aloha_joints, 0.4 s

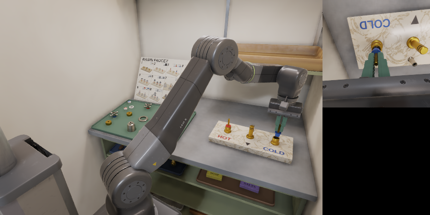R joints 23 54 49 0 77 -27, 644 -314 110, 0 0 -100, -8 100 0, 7. Torso joints 438. Camera -201 -345 609, 70 53 -47, 58 -81 -6
[0.396, 0.938, 0.856, 0.001, 1.346, -0.478, 0.06, 0.438]

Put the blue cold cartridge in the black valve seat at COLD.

[0.391, 0.939, 0.868, -0.007, 1.330, -0.471, 0.00, 0.438]
